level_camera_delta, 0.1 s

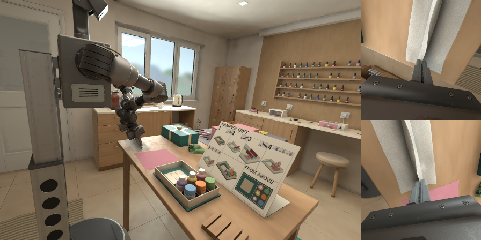R -241 429 1035, 31 93 21, 76 -37 53, 2. L -344 428 1184, 30 93 22, -76 37 -53, 2. Base. Camera 466, 2 22 97, 100 -8 0

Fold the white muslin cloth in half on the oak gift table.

R495509497502500497498 L496509498502500498498 B500500500
